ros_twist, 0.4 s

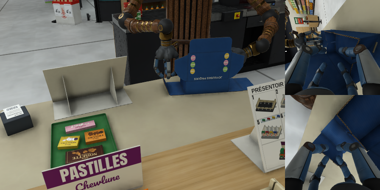R 685 -56 98, -1 4 -100, 96 28 0, 42, tips 0 -31 179, 31 0 179, 0 30 179, -32 1 180. L 606 219 118, 27 -86 -42, -74 9 -66, 64, tips 0 42 179, 42 0 179, 0 -42 179, -41 0 179. Base. Camera 2055 139 735, -85 -22 -49, -23 97 -5

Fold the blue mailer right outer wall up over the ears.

right_twist: {linear: {x: 0.015, y: -0.058, z: 0.042}, angular: {x: 0.53, y: 0.07, z: 0.22}}
right_gripper: {position: 0.069}
right_thumb: {thumb_x: 0.000, thumb_y: -0.025, thumb_z: 0.000}
right_index: {index_x: 0.023, index_y: 0.000, index_z: 0.000}
right_middle: {middle_x: 0.000, middle_y: 0.023, middle_z: 0.000}
right_ring: {ring_x: -0.025, ring_y: -0.002, ring_z: 0.000}
left_twist: {linear: {x: 0.000, y: -0.002, z: 0.001}, angular: {x: 0.00, y: 0.00, z: 0.00}}
left_gripper: {position: 0.067}
left_thumb: {thumb_x: 0.000, thumb_y: 0.000, thumb_z: 0.000}
left_index: {index_x: 0.000, index_y: 0.000, index_z: 0.000}
left_middle: {middle_x: 0.000, middle_y: 0.000, middle_z: 0.000}
left_ring: {ring_x: -0.001, ring_y: 0.000, ring_z: -0.002}
cmd_vel: {linear: {x: 0.000, y: 0.000}, angular: {z: 0.000}}
